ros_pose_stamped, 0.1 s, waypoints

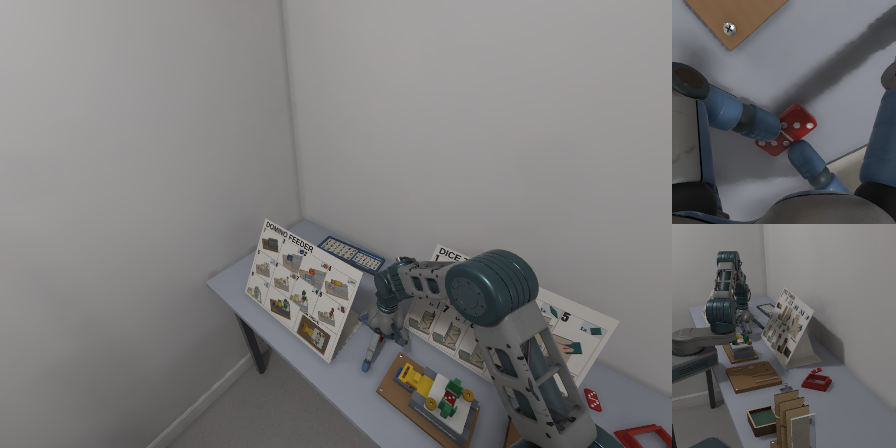R 495 178 6, 0 0 -100, 25 97 0, 16, tips 0 -17 127, 118 0 143, 0 18 127, -118 0 143. Base. Camera 24 188 772, 78 23 -58, 29 -96 0
pose: {position: {x: 0.4952, y: 0.1776, z: 0.0057}, orientation: {x: 0.126, y: 0.992, z: 0.001, w: 0.000}}
gripper: {position: 0.0160}
thumb: {thumb_x: 0.0000, thumb_y: -0.0170, thumb_z: 0.1273}
index: {index_x: 0.1180, index_y: 0.0000, index_z: 0.1435}
middle: {middle_x: 0.0000, middle_y: 0.0180, middle_z: 0.1270}
ring: {ring_x: -0.1184, ring_y: 0.0000, ring_z: 0.1432}
base: {forward: 0.0000, left: 0.0000, turn_left: 0.000}

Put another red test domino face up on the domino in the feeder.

pose: {position: {x: 0.4950, y: 0.1775, z: 0.0175}, orientation: {x: 0.126, y: 0.992, z: -0.002, w: 0.000}}
gripper: {position: 0.0011}
thumb: {thumb_x: 0.0000, thumb_y: -0.0154, thumb_z: 0.1256}
index: {index_x: 0.1109, index_y: 0.0000, index_z: 0.1490}
middle: {middle_x: 0.0000, middle_y: 0.0140, middle_z: 0.1249}
ring: {ring_x: -0.1113, ring_y: 0.0000, ring_z: 0.1482}
base: {forward: 0.0001, left: 0.0000, turn_left: 0.000}
